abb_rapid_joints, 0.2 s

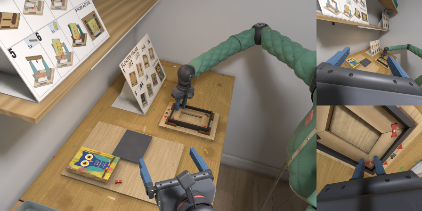R joints 83 63 -101 116 -100 76 -81, 665 -337 44, 0 1 -100, 71 71 0, 28. L joints 23 40 37 123 -72 85 -14, 568 485 508, 56 -83 -7, -82 -56 6, 110. Torso joints 671. Base. Camera 504 957 1008, 17 -78 -60, -95 -28 10
T_ROB_R: MoveAbsJ [83.2,63.2,-100.7,115.7,-100.3,75.9,-80.9], vmax, fine, tool0;
T_ROB_R: g_MoveTo 27.9;
T_ROB_L: MoveAbsJ [23.5,39.6,36.7,122.5,-71.7,85.2,-14.2], vmax, fine, tool0;
T_ROB_L: g_MoveTo 110.0;
Set_torso [671.4];
Set_base [0.0,0.0,0.0];

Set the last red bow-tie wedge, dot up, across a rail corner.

T_ROB_R: MoveAbsJ [84.1,63.4,-99.9,116.7,-99.4,77.3,-80.4], vmax, fine, tool0;
T_ROB_R: g_MoveTo 34.9;
